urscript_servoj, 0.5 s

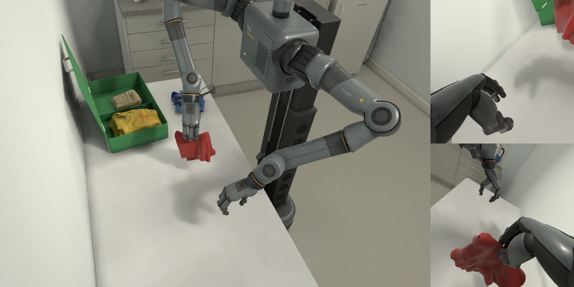R joints 101 40 -126 120 8 -19 97, 403 83 209, 1 2 -100, 39 92 2, 0, tips 17 42 122, 25 58 124, 6 59 124, -13 55 121. L joints -47 80 -4 127 22 -23 47, 363 388 137, 0 0 -100, -99 17 0, 46, tips 17 -16 123, 26 -78 124, 6 -79 125, -15 -78 121. Torso joints 749. Base. Camera 724 977 1106, -30 -65 -70, -93 38 5
servoj([1.7688, 0.6913, -2.2045, 2.0909, 0.1314, -0.3380, 1.6968]) # right
rq_move(255) # right
set_thumb([0.017, 0.042, 0.122]) # right
set_index([0.025, 0.058, 0.124]) # right
set_middle([0.006, 0.059, 0.124]) # right
set_ring([-0.013, 0.055, 0.121]) # right
servoj([-0.8217, 1.3907, -0.0722, 2.2146, 0.3777, -0.3986, 0.8154]) # left
rq_move(133) # left
set_thumb([0.017, -0.016, 0.123]) # left
set_index([0.026, -0.078, 0.124]) # left
set_middle([0.006, -0.079, 0.125]) # left
set_ring([-0.015, -0.078, 0.121]) # left
set_torso([0.749])
set_base([0.000, 0.000, 0.0000])

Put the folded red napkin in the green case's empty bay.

servoj([1.7880, 0.9990, -2.2802, 2.2401, 0.0679, -0.3609, 1.7052]) # right
set_thumb([0.019, 0.054, 0.117]) # right
set_index([0.024, 0.051, 0.121]) # right
set_middle([0.006, 0.055, 0.123]) # right
servoj([-0.8276, 1.3937, -0.0652, 2.2183, 0.3792, -0.3998, 0.8169]) # left
set_thumb([0.017, -0.015, 0.123]) # left
set_index([0.026, -0.077, 0.124]) # left
set_ring([-0.015, -0.079, 0.121]) # left
set_torso([0.748])
set_base([0.000, 0.000, -0.0001])
